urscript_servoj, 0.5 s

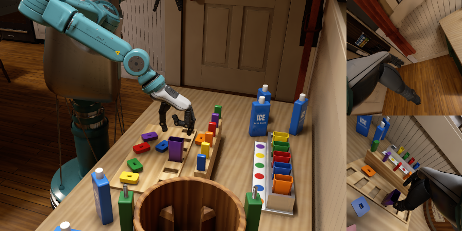R joints 66 131 -84 117 88 -23 22, 290 -613 129, 0 0 -100, 90 -44 0, 36, tips 15 11 124, 15 82 126, 7 44 74. L joints 107 45 -52 141 84 -115 87, 398 173 304, 0 0 -100, -100 0 0, 96, tips 15 12 123, 21 -106 124, 4 -106 125. Torso joints 193. Base. Camera 123 -1430 628, 16 86 -48, 98 -18 0
servoj([1.1516, 2.2946, -1.4627, 2.0472, 1.5332, -0.4054, 0.3830]) # right
rq_move(159) # right
set_thumb([0.015, 0.011, 0.124]) # right
set_index([0.015, 0.082, 0.126]) # right
set_middle([0.007, 0.044, 0.074]) # right
servoj([1.8630, 0.7894, -0.9104, 2.4673, 1.4704, -2.0148, 1.5191]) # left
rq_move(0) # left
set_thumb([0.015, 0.012, 0.123]) # left
set_index([0.021, -0.106, 0.124]) # left
set_middle([0.004, -0.106, 0.125]) # left
set_torso([0.193])
set_base([0.000, 0.000, 0.0000])

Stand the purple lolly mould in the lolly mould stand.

servoj([1.1535, 2.2429, -1.5473, 2.0319, 1.3927, -0.3353, 0.4838]) # right
rq_move(158) # right
set_thumb([0.015, 0.012, 0.124]) # right
set_index([0.015, 0.083, 0.126]) # right
set_middle([0.007, 0.044, 0.075]) # right
set_base([0.000, 0.000, 0.0001])
